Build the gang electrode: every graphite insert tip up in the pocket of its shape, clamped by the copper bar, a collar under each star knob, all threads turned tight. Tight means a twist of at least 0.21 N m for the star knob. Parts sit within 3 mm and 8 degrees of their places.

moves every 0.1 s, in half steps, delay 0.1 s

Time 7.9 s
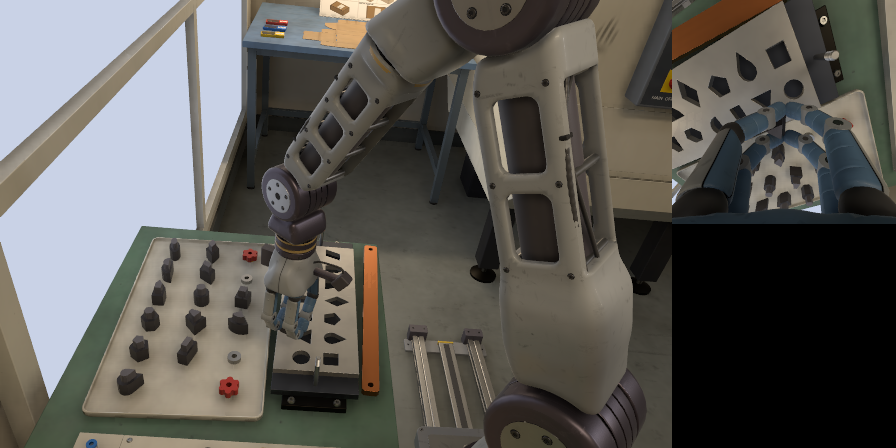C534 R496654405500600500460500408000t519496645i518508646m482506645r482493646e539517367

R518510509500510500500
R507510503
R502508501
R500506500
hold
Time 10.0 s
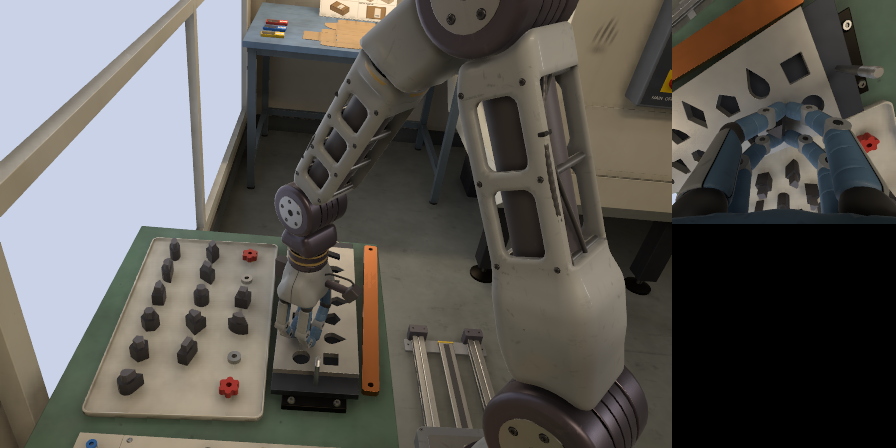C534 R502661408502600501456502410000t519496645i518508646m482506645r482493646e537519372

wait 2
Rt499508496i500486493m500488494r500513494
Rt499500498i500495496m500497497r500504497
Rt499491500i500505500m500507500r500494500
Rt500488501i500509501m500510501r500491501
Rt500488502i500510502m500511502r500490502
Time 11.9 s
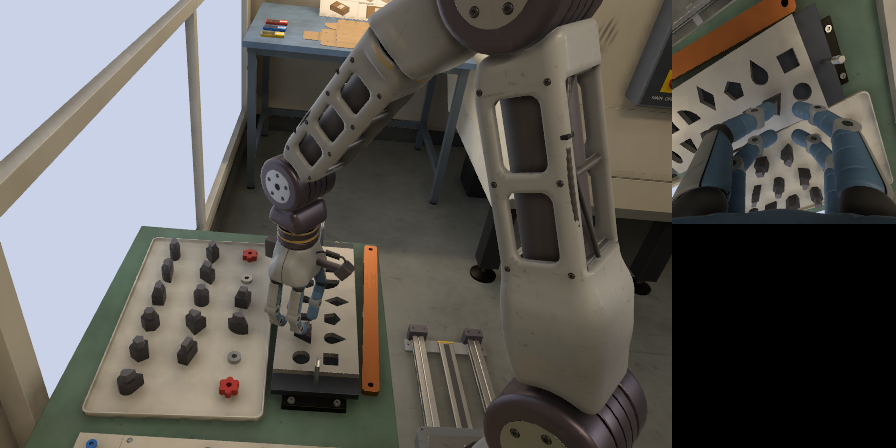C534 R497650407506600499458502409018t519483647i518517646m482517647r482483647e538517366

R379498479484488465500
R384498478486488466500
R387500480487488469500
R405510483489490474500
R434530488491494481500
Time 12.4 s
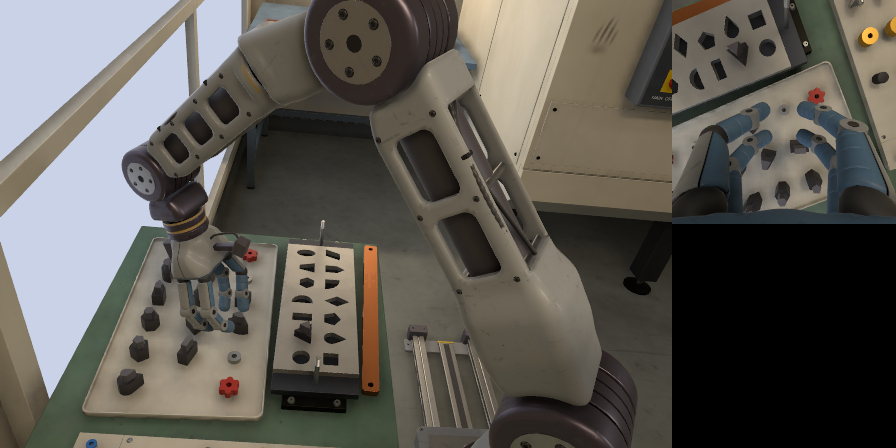C534 R471648402533594490468502405029t519477647i518523646m482523647r482477647e511533371

R464538494496498490500
R486534498
R498522499500500500500
R500514500
hold
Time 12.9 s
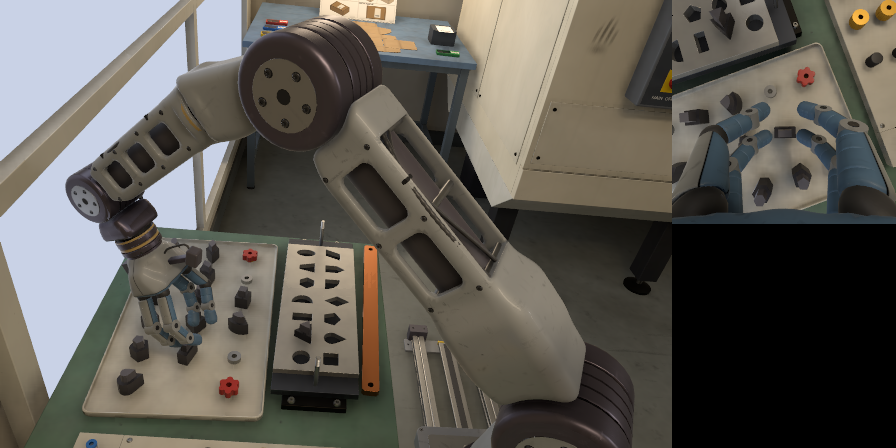C534 R459655399545588487471501404029t519477647i518523646m482523647r482477647e499544374

hold
hold
R500506500
R500512500
R500520500
R500524500499500502500
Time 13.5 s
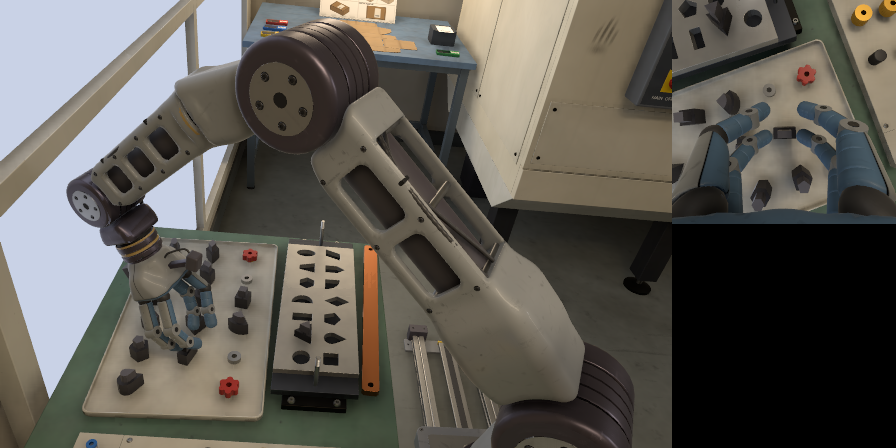C534 R459657399545588487471501404029t519477647i518523646m482523647r482477647e498545374

R500520500
R500512500t500502500i500499500m500498500r500502500
R500506500t500505500i500495500m500495500r500505500
Rt500505500m500495500r500505500
Rt500505500i500495500m500495500r500505500
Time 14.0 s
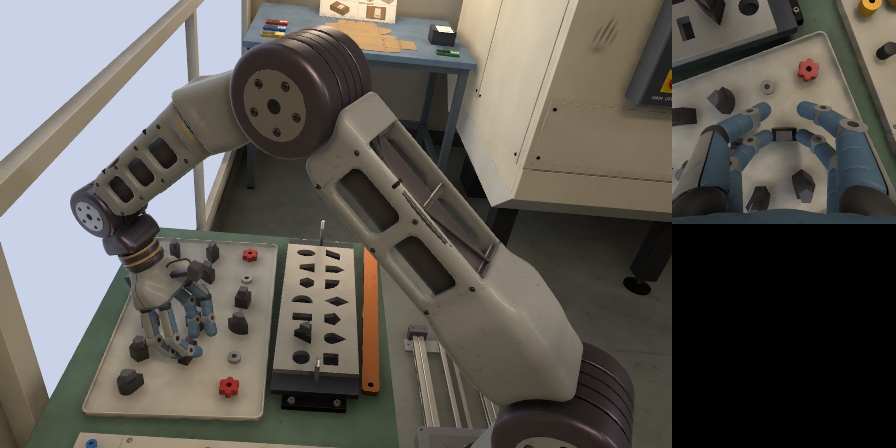C534 R459661399544589487471500404026t519479647i518522646m482521647r482479647e497547375

Rt500505500i500495500m500494500r500506500
Rt500505500i500495500m500498500r500502500
Rt500505500i500495500m500499499r500501499
Rt500505500i500495500
Rt500505500i500495500
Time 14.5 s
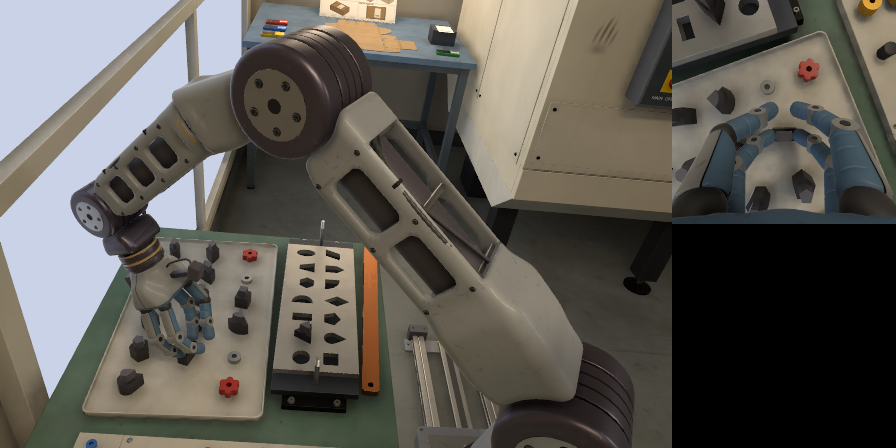C534 R459661399544589487471500404011t519487647i518514647m482518647r482482647e497547375

Rt500505500i500495500
Rt500505500i500495500m500499500r500501500
Rt500504500i500495500
Rt500501499i500499499m500498499r500502499
Rt500504498i500494497m500493498r500507498
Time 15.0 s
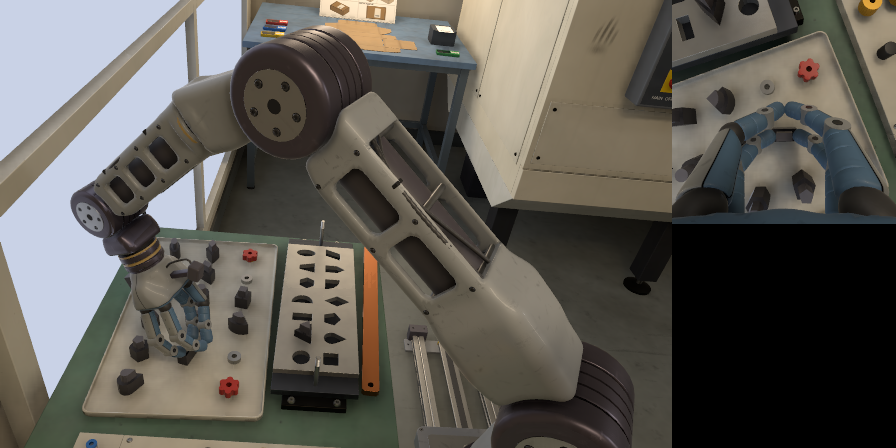C534 R459661399544589487471500404000t519494647i518508647m482518647r482482647e497547375

R500498500
R502488501t500507497i500490496m500488496r500512496
R506474502500504500500t500502499i500496498m500494498r500506498
R520454510500516500500
R536442517498532499500
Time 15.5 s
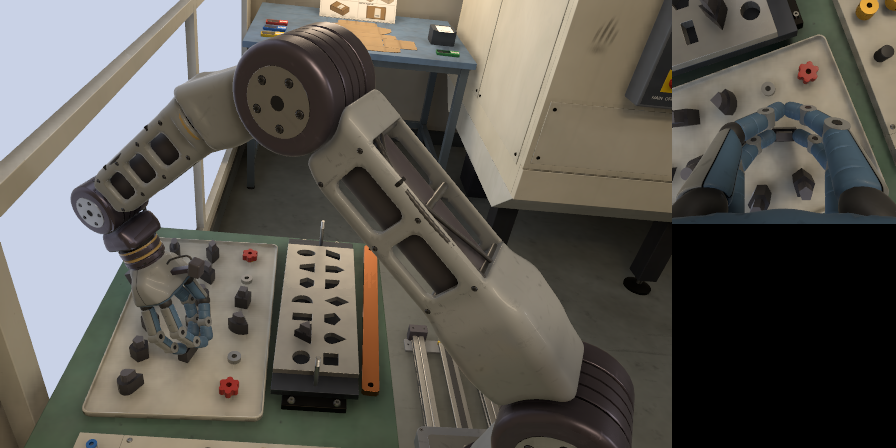C534 R460659399544589486470500404000t519495646i518507646m482518647r482482647e498546374

R558450526498548499500
R572470530500560500500i500497499
R579486534500564500500
R579494534498566499500
R578498536498566499500
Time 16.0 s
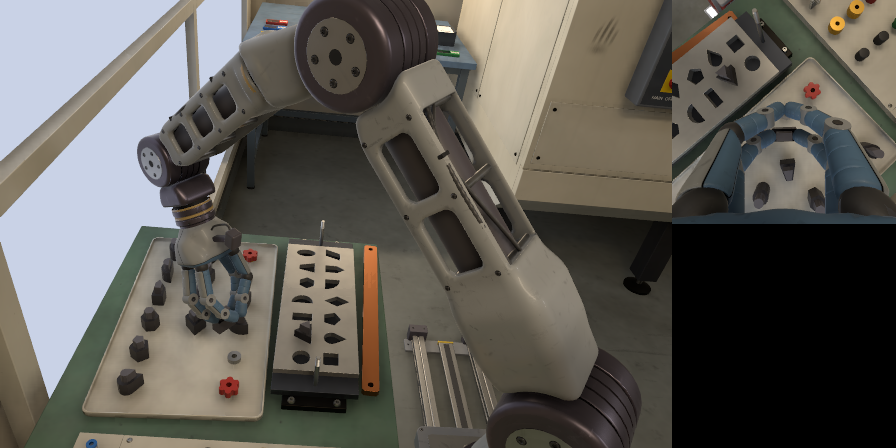C534 R472649405536589471437500422000t519495646i518508646m482518647r482482647e513536381

R578498536500566500500
R576502536501564498500
R573502534500562500500
R561504529500552500500
R551506523500542500500i500496498
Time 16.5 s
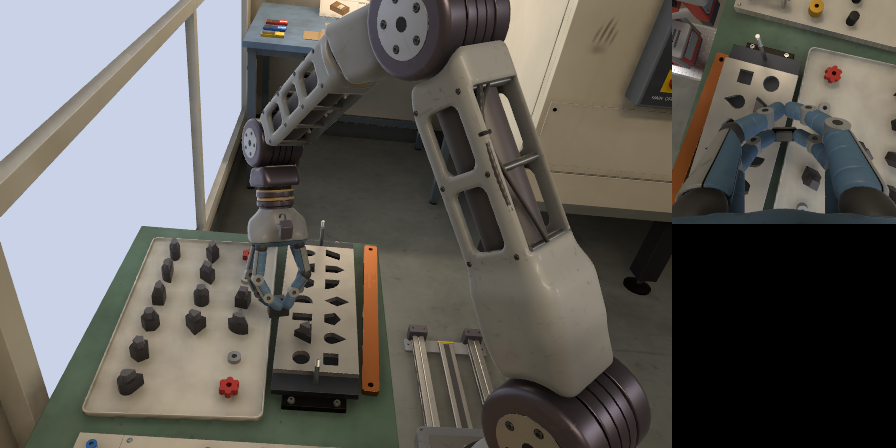C534 R494649415510588454403499476000t519495646i518508646m482518647r482482647e530530389

R533510516501528498500
R520510510501516498500
R507512505500506500500
R504510502
R500506500i500497499
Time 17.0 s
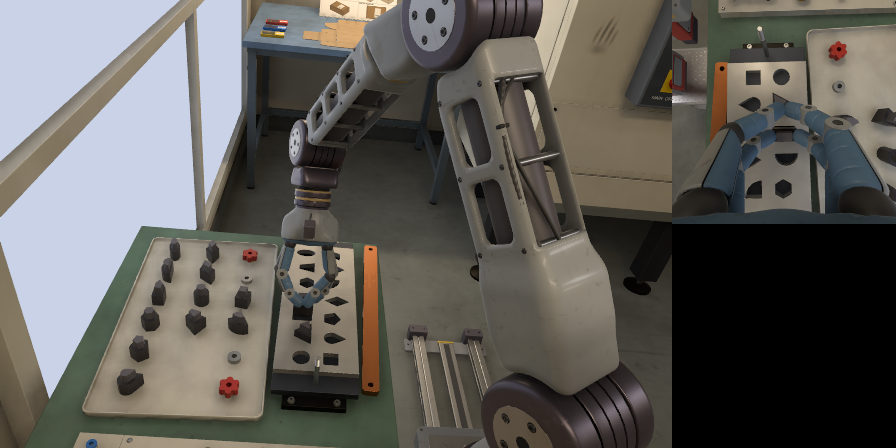C534 R501651418500588453400500499000t519495646i518507646m482518647r482482647e537529392

R498504499
hold
hold
hold
R499502497503500497500
R498502495505500493500
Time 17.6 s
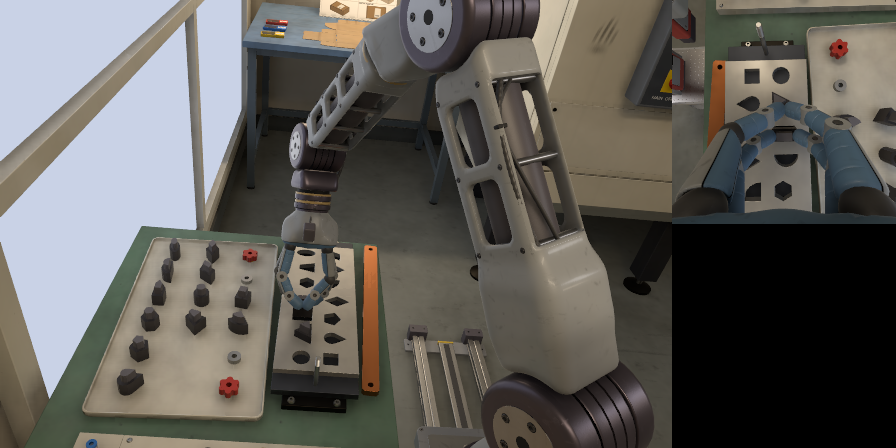C534 R501653418500588453400499499000t519495646i518508646m482518647r482482647e537530392

R498502495505500493500
R500504500
R500506500
R500508500i500496499
R500508500
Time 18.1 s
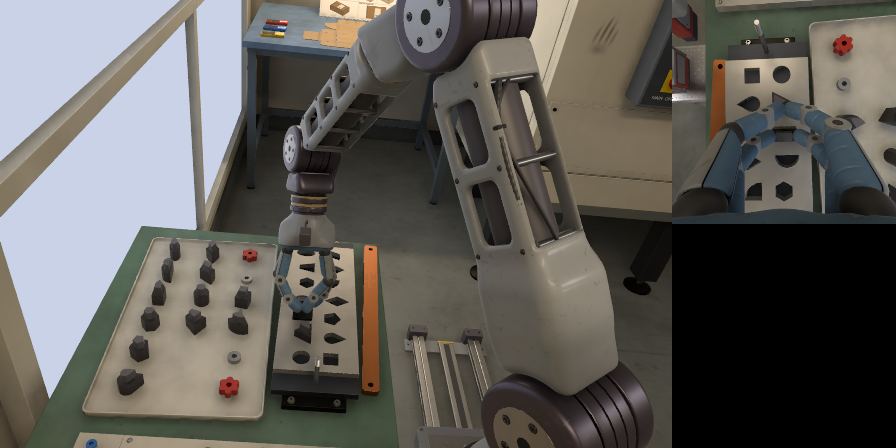C534 R501653418503590456400503499000t519495646i518508646m482518647r482482647e535529391

R500510500i500496498
R500510500i500496498
R500510500
R500508500
hold
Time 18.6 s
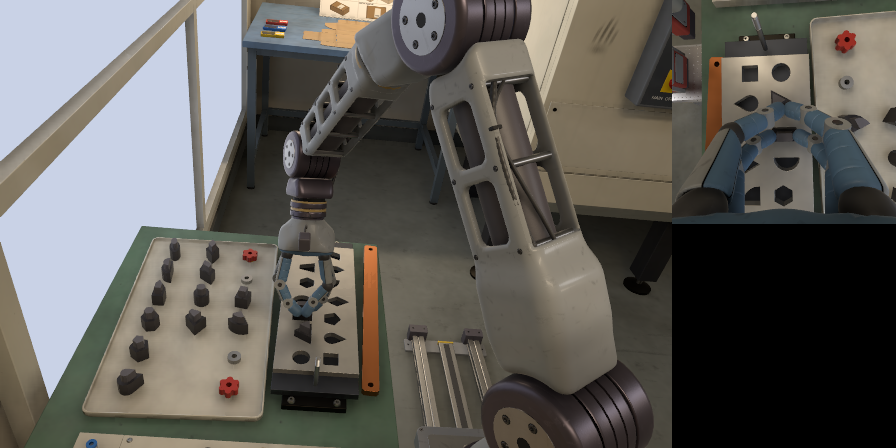C534 R501656418503590456400503499000t519495646i518507646m482518647r482482647e535531392

R500502500
Ri500497499
hold
Rt500502499
hold
Rt500497499i500501499m500497498r500503498
Rt500489500i500509500m500501499r500499499
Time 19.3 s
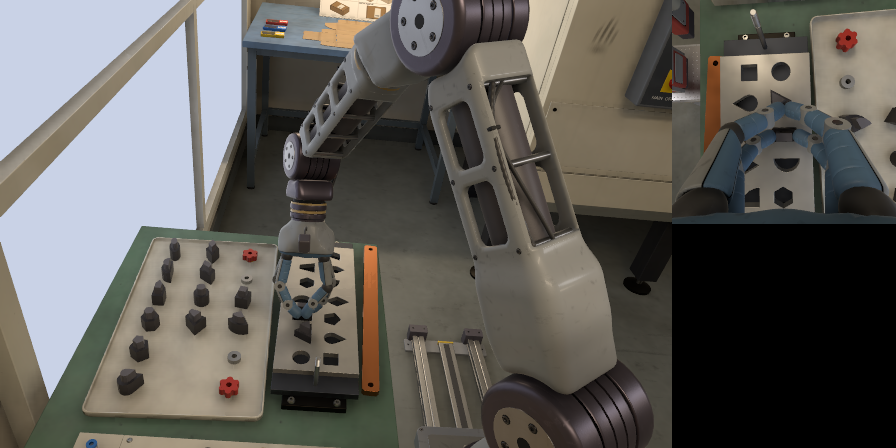C534 R501657418503590456400503499000t519495646i518508646m482518647r482482647e534531393

Rt500485501i500514501m500503500r500497500
Rt500487501i500513501m500504500r500496500
hold
hold
hold
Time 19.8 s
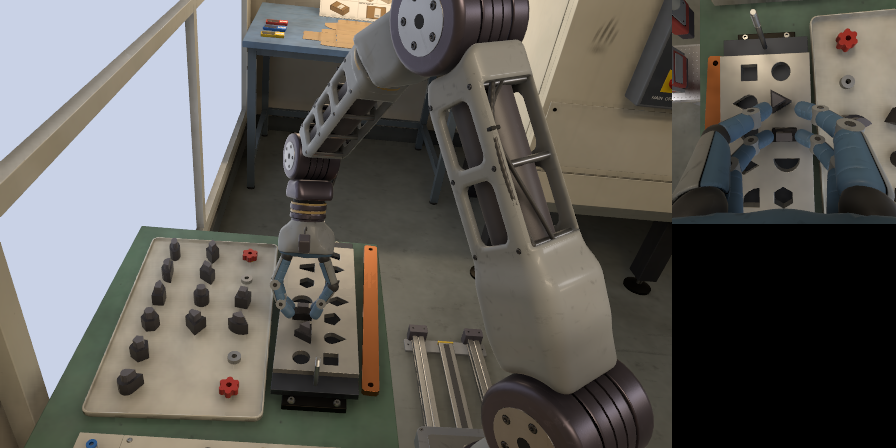C534 R501657418503590456400503499026t519479647i518521647m482521646r482479646e534531393

hold
R500498500
R500494500
R500484500
R496474500
R477464504
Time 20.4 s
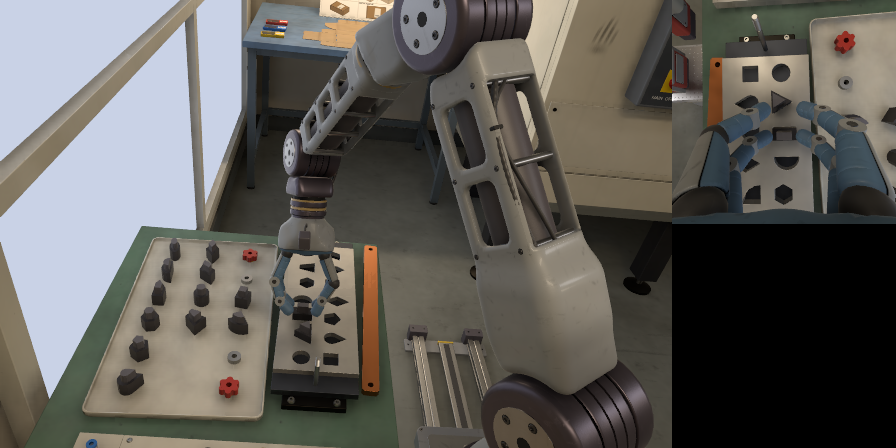C534 R501655418503590456400503499028t519478647i518522647m482522646r482478646e535530392

R451460508502500501500
R423474514
R403490516504498502500t500502500i500498500m500499500r500501500
R391502518t500501500i500499500
R391500518503498503500t500505498i500493498m500494498r500506498
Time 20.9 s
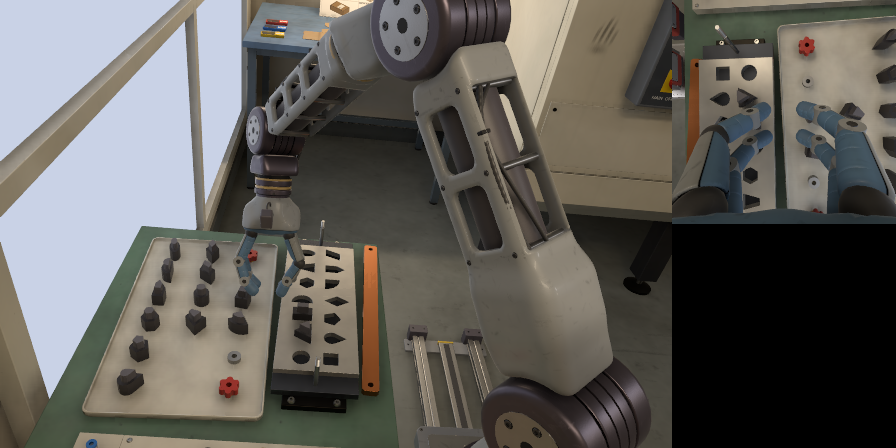C534 R483648421503591458400502498026t519479647i518521647m482522646r482478646e530531390

R393504519503498503500t500502500i500499500m500499500r500501500
R393500519503498503500t500501500i500499500
R391502518504498502500t500504499i500494498m500495499r500505499
R393502519506500502500t500500501i500500501m500501501r500500501
R395504518505500504500t500501500i500498500m500498500r500502500
